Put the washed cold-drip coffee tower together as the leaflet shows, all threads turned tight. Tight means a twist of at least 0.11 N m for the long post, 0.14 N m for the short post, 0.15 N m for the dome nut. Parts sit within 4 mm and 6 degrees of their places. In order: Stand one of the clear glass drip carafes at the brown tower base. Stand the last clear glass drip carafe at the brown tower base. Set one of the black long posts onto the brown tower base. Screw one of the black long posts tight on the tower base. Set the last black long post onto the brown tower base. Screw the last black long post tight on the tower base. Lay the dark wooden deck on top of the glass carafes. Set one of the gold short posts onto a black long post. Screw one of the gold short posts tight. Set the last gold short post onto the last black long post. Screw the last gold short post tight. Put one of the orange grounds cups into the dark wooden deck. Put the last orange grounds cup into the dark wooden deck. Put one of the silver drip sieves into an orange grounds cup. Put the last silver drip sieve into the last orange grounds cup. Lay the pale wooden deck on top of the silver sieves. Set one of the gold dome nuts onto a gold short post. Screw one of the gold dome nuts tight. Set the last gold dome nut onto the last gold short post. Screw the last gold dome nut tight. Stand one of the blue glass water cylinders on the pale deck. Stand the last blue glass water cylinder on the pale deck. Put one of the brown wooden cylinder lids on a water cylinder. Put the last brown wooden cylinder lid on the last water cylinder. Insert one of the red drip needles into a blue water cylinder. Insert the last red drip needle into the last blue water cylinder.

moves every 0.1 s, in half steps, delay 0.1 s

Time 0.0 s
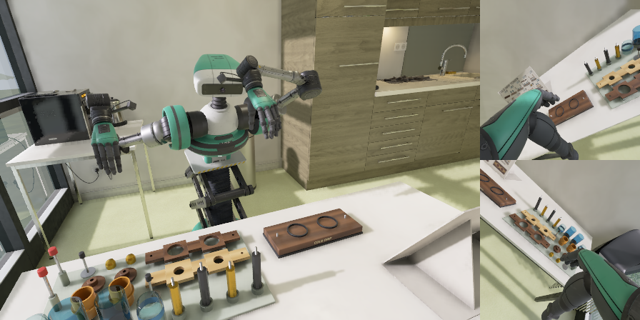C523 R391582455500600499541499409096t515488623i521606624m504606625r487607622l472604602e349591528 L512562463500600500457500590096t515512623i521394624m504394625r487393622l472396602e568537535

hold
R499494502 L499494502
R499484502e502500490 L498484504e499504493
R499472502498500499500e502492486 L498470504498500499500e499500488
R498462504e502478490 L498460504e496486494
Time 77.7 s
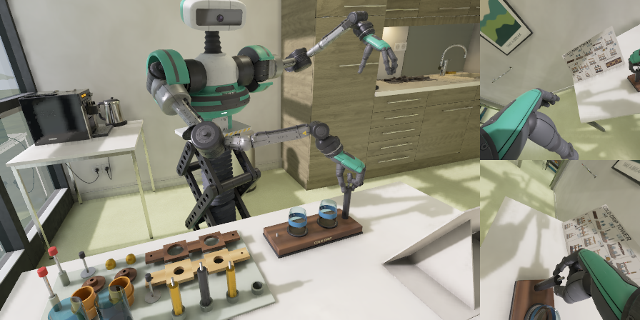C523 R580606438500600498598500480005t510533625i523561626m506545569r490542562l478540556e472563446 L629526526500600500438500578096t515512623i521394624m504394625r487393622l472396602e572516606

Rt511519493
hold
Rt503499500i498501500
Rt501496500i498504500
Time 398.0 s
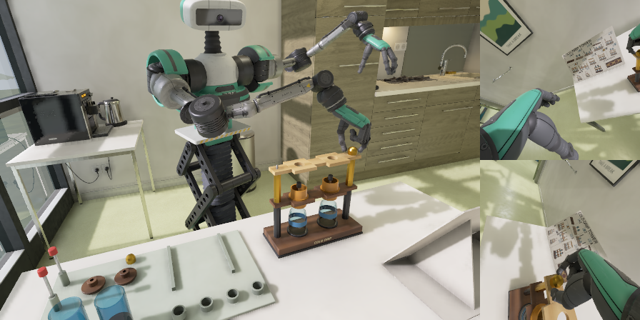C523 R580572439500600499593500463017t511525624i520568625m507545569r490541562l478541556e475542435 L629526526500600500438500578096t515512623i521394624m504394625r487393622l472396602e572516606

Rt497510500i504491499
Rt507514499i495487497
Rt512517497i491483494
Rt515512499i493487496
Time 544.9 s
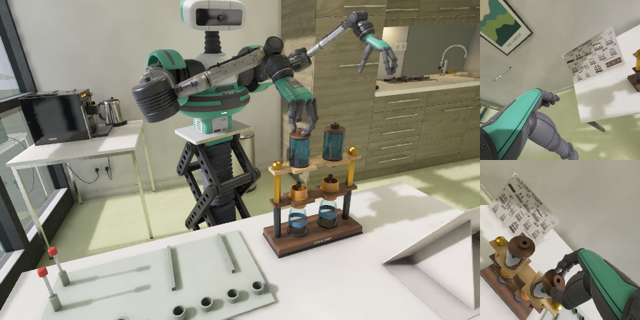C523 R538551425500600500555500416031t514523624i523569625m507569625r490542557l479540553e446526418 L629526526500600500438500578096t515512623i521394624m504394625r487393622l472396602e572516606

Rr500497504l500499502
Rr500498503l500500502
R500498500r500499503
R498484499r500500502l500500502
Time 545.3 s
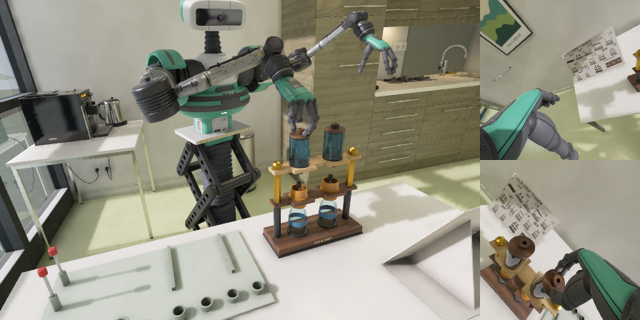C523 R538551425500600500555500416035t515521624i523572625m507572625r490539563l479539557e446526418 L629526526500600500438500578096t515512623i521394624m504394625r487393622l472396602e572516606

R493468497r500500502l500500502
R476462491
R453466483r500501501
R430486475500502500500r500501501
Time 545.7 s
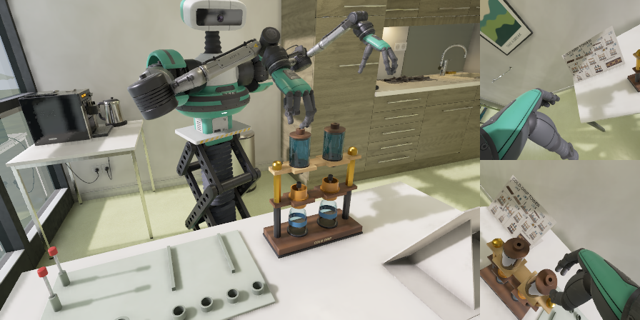C523 R534544423500600500555500416035t515521624i523572625m507572625r490539565l478539559e444524417 L629526526500600500438500578096t515512623i521394624m504394625r487393622l472396602e572516606

R414512467e407506492
R407530464502502501500
R405534463502502501500
R404538465500504500500
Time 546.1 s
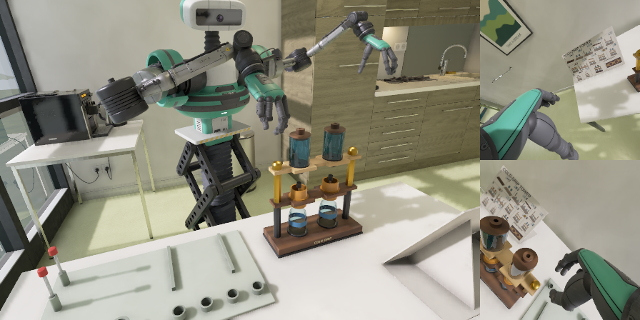C523 R515547416500600500553500415035t515521624i523572625m507572625r490540566l478539559e425525416 L629526525500600500438500578096t515512623i521394624m504394625r487393622l472396602e572516606

R406538465
R407538464499502502500
R405538463501504503500
R404538465
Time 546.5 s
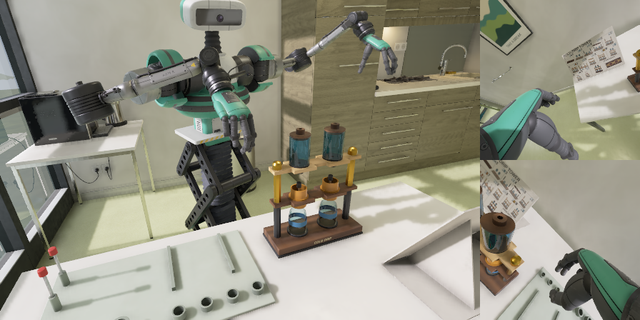C523 R494556408500600500551500414035t515521624i523572625m507572625r490540566l478539559e400526423 L629526526500600500438500578096t515512623i521394624m504394625r487393622l472396602e572516606

R406538465500504500500
R407538464
R405538463500504500500
R405538463e434462576
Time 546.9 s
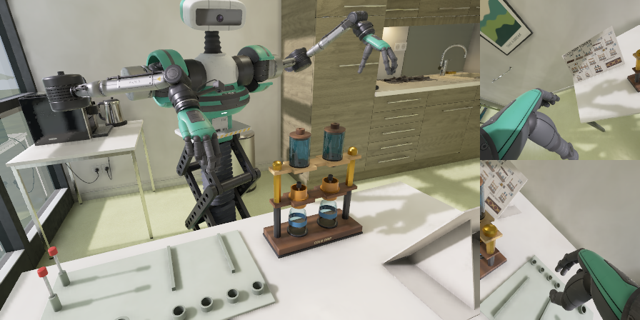C523 R474565400500600500549500413035t515521624i523572625m507572625r490540566l478539559e379521437 L629526526500600500438500578096t515512623i521394624m504394625r487393622l472396602e572516606

R405536463500502500500e450468571
R405536463500504500500e461472566
R405538463500504500500e468472560
R407540464500504500500
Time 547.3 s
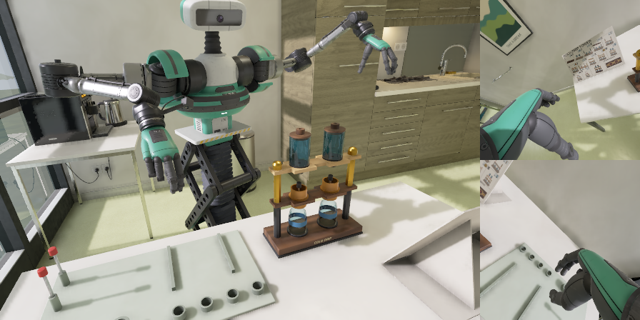C523 R452573393500600500547500412035t515521624i523572625m507572625r490540566l478539559e367513453 L629526526500600500438500578096t515512623i521394624m504394625r487393622l472396602e572516606

R405538463
R405538463500504500500
R405538463
R405538463500504500500
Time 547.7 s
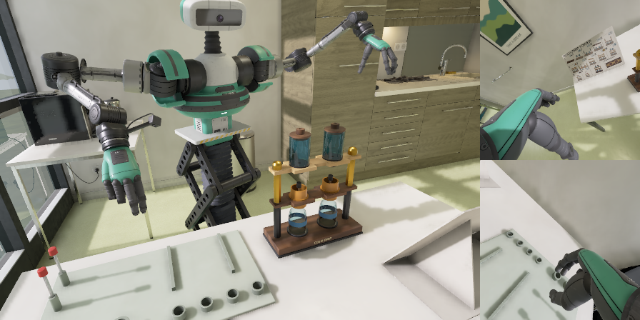C523 R432582385500600500545500411035t515521624i523572625m507572625r490540566l478539559e363508463 L629526526500600500438500578096t515512623i521394624m504394625r487393622l472396602e572516606

R405538463e497496512
R407536464500502500500e497506507
R407536464500504500500
R407536464
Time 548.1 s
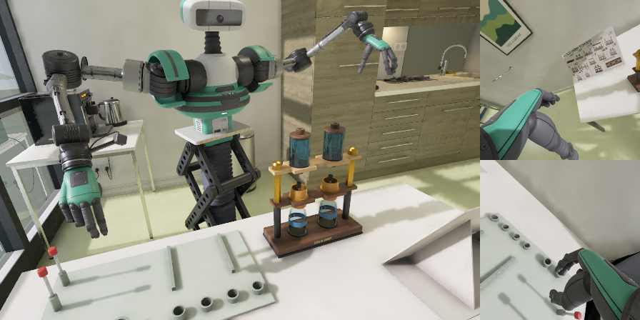C523 R411590377500600501543501410035t515521624i523572625m507572625r490540566l478539559e362507465 L629526526500600500438500578096t515512623i521394624m504394625r487393622l472396602e572516606

R408536465499502502500
R418534469497502501500
R428530474
R440524477499502502500
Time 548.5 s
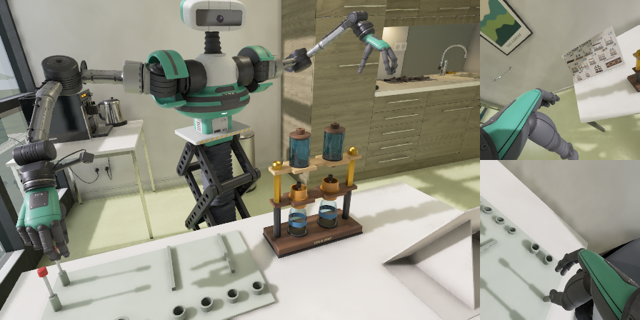C523 R392598370500600500541500409035t515521624i523572625m507572625r490540566l478539559e362511464 L629526526500600500438500578096t515512623i521394624m504394625r487393622l472396602e572516606

R452518480
R465514486500502500500
R476510491
R486504496
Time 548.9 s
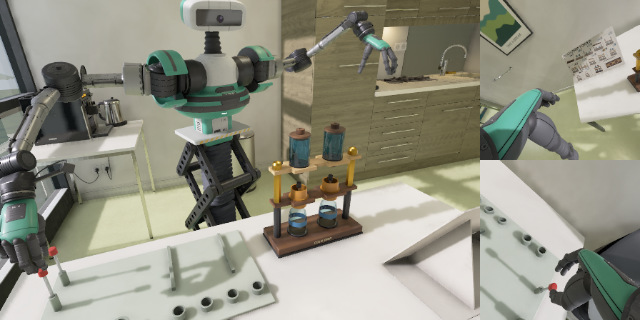C523 R382602366500600501540500408035t515521624i523572625m507572625r490540566l478539559e362515462 L629526526500600500438500578096t515512623i521394624m504394625r487393622l472396602e572516606

hold
R500500500
hold
Rt500501500i500499500m500498500
R497508501t500502500m500499500
R496518505t501506499i500497499m500497499r500500499l501500499
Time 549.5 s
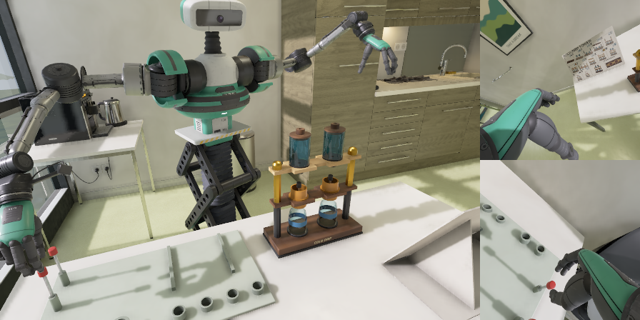C523 R381602366500600500540500408035t515522624i523572625m507572625r490540566l478539559e363516461 L629526526500600500438500578096t515512623i521394624m504394625r487393622l472396602e572516606

R496524505t500503500i500498500m500498500r500500501l501500501
R498526504t500504500m500498500r499500500l501500500
R500522500t500498501i500501501m500500501r500500501l500500501
R500516500t500501500i500499500m500499500
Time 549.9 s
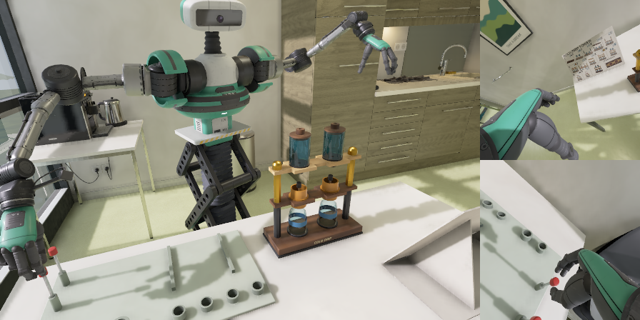C523 R380607367500600500540500408028t515526624i523569625m507569625r490540566l479539559e363518460 L629526526500600500438500578096t515512623i521394624m504394625r487393622l472396602e572516606

R500510500t500499500i500499500m499500500
Rm499500500
Rm500501500
Rm501500500
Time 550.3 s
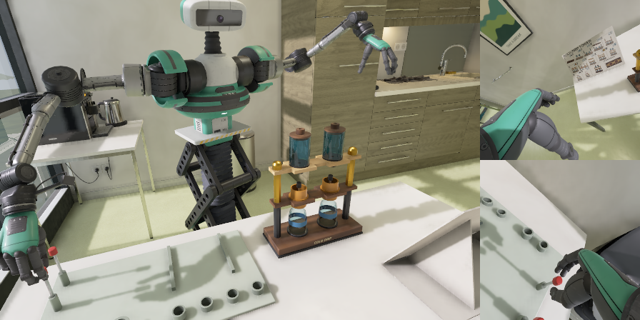C523 R380610366500600500540500408029t515525624i523569625m506569625r490540566l479539560e363519459 L629526526500600500438500578096t515512623i521394624m504394625r487393622l472396602e572516606

Rt500501500i500499500m501498500
Rt500504500i500496500m500495500
Ri500496500m500495500
Rt500504500i500495500m500495500
Rt500504500i500495500m500495500
Ri500495500m500495500
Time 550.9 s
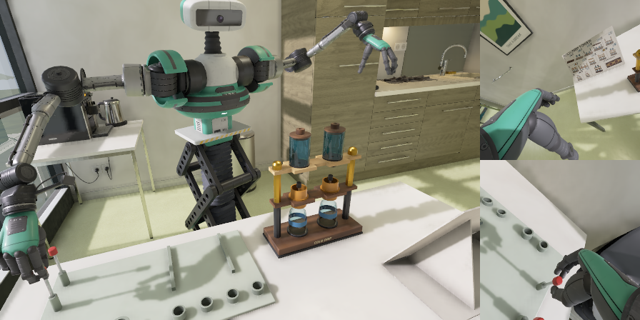C523 R380610366500600500540500408020t515529624i523564625m507564625r490540566l479539560e363519459 L629526526500600500438500578096t515512623i521394624m504394625r487393622l472396602e572516606

Rt500503500i500495500m500495500
Rt500504500i500495500m500495500
Rt500499500i500495500m500499500
Rt500504499i500498499m500498499r500500499
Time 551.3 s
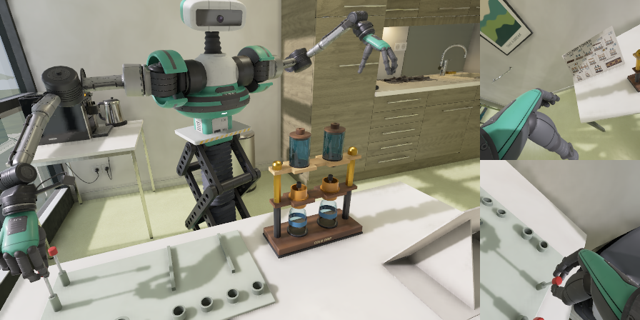C523 R380610366500600500540500408012t515531625i524559626m507559626r490540566l479539560e363519459 L629526526500600500438500578096t515512623i521394624m504394625r487393622l472396602e572516606

Rt500510497i499497498m499496497r500500497l500500498
Rt501513496m499495497
Rt501510497i499497499m500496498r500500497l501500497
Rt501510497i499495498m500495498r500500497
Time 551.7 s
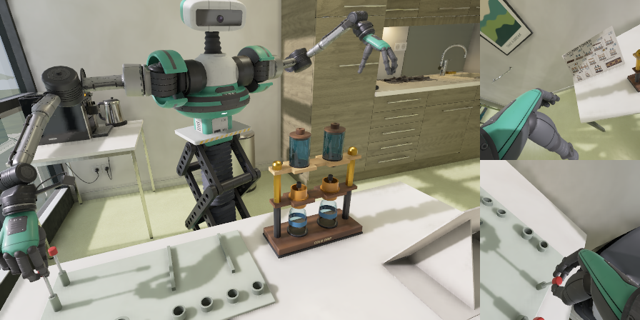C523 R380610366500600500540500408010t515533624i524558625m506558625r490540564l479539558e363519459 L629526526500600500438500578096t515512623i521394624m504394625r487393622l472396602e572516606

Rr500500497l501501498
Rr500500497l500500498
hold
R500498500i499495499r500500497l500500498
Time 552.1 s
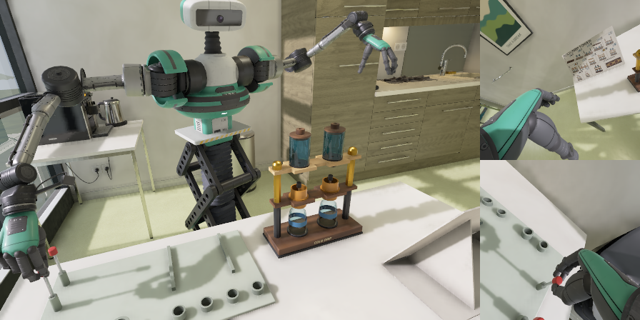C523 R380610366500600500540500408010t516533624i524558625m506558625r491540560l479540555e363519459 L629526526500600500438500578096t515512623i521394624m504394625r487393622l472396602e572516606

R500484500
R500466500r500501498l500501498
R499446502
R499432502
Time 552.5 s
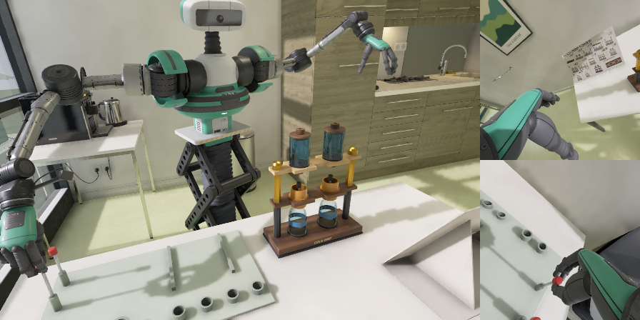C523 R380605366500600500540500408010t516533624i524558625m506558625r491540558l479540553e363517461 L629526525500600500438500578096t515512623i521394624m504394625r487393622l472396602e572516606

R506418501t500510497r499501499l500501498
R514406502t500511497i499494498m500494498
R531406503500498500500t500513496i499493497m500493497r499501499
R552414506500496500500r500501499
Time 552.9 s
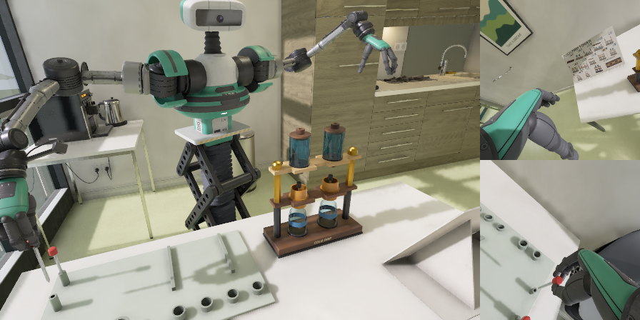C523 R382586367500600500540500408010t515533624i524558625m506558625r490541557l478541551e361512466 L629526526500600500438500578096t515512623i521394624m504394625r487393622l472396602e572516606

R573430509502492501500t501513496e499488506
R587444511502488501500r500501499e502494496
R596456511501488498500
R600464513501488498500
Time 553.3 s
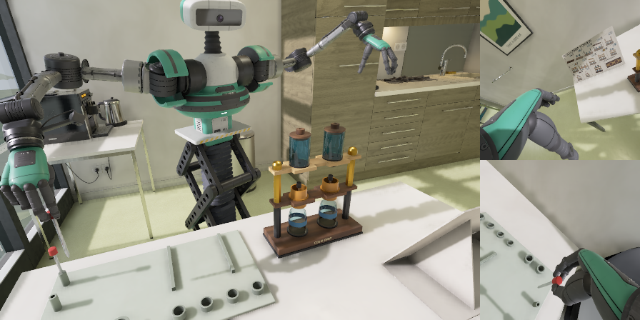C523 R399572369499600500546501411010t515533624i524558625m507558625r490542556l478542551e361508468 L629526526500600500438500578096t515512623i521394624m504394625r487393622l472396602e572516606

R602466514500488500500
R602466514500488500500
R599466515501488498500
R599464515501488498500
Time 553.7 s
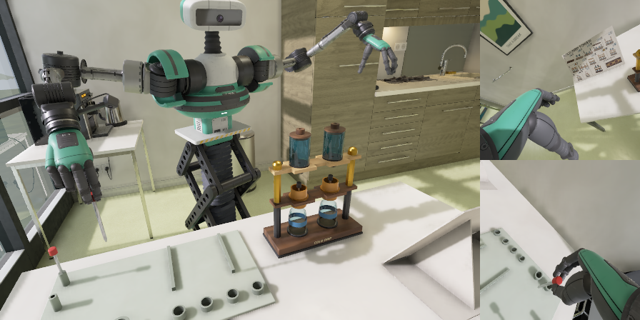C523 R421564372499600500554501416010t515533624i524558625m507558625r490543556l478542551e363507463 L629526526500600500438500578096t515512623i521394624m504394625r487393622l472396602e572516606

R599464515500488500500
R599466515500488500500
R598466516500488500500
R599464519501488498500
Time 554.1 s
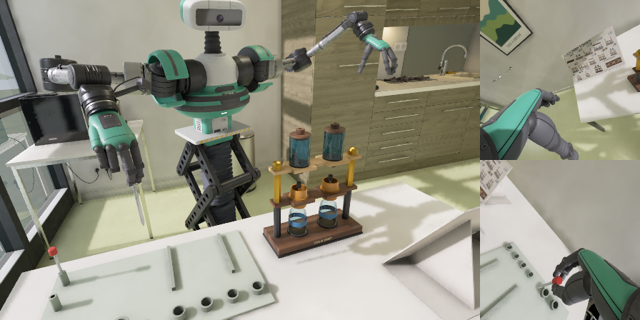C523 R443556375499600500561501421010t515533624i524558625m507558625r490543556l478542551e367510454 L629526526500600500438500578096t515512623i521394624m504394625r487393622l472396602e572516606

R599464524501488498500
R598464527500488500500
R595464528500488500500
R594464530498488499500
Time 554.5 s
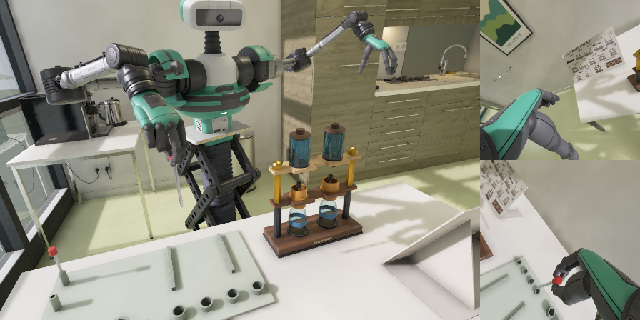C523 R465549380500600500568501427010t515533624i524558625m507558625r490543556l478542551e375517441 L629526526500600500438500578096t515512623i521394624m504394625r487393622l472396602e572516606

R595464533498488499500
R593464536500488500500e573522446
R593464538500488500500e578512450
R592464540500488500500
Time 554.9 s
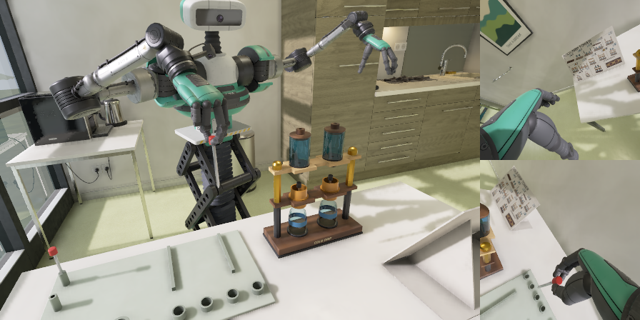C523 R485541387500600500574500433010t515533624i524558625m507558625r490543556l478542551e389524428 L629526525500600500438500578096t515512623i521394624m504394625r487393622l472396602e572516606

R590466544500488500500
R589464545501488498500
R588464549501488498500
R586464553500488500500
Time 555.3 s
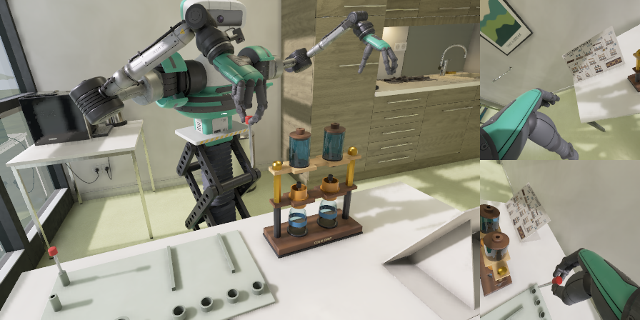C523 R505533396500600501580500440010t515533624i524558625m507558625r490543556l478542551e408525419 L629526526500600500438500578096t515512623i521394624m504394625r487393622l472396602e572516606

R585466554498488499500
R585466554498488499500
R585464554500488500500e584472499
R584464556501488498500t502514496
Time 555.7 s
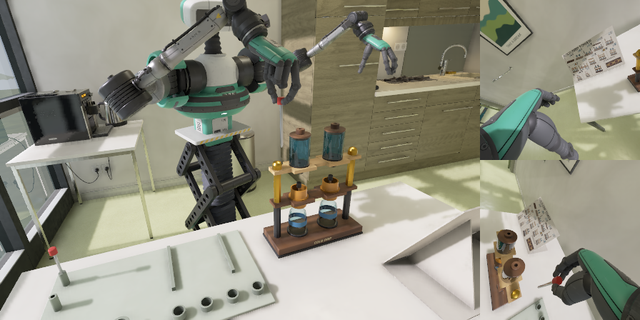C523 R524526408499600500585500448010t515533624i524558625m507558625r490543556l478542551e428522416 L629526526500600500438500578096t515512623i521394624m504394625r487393622l472396602e572516606

R582464555501488498500
R582466555500488500500
R581466555498488499500
R580468552499490497500
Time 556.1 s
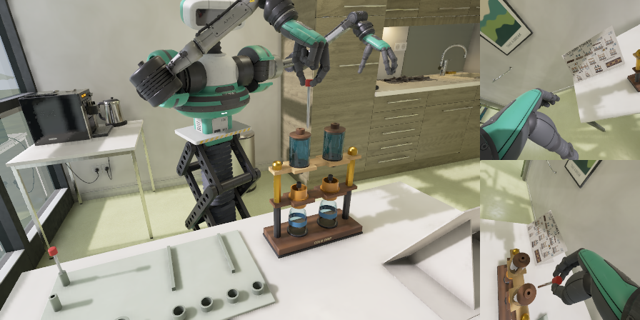C523 R543518420499600500590501456010t516533624i524558625m507558625r490543556l478542551e447515418 L629526526500600500438500578096t515512623i521394624m504394625r487393622l472396602e572516606

R572472549501490498500
R563478544501490498500
R552492535
R540504527498498499500
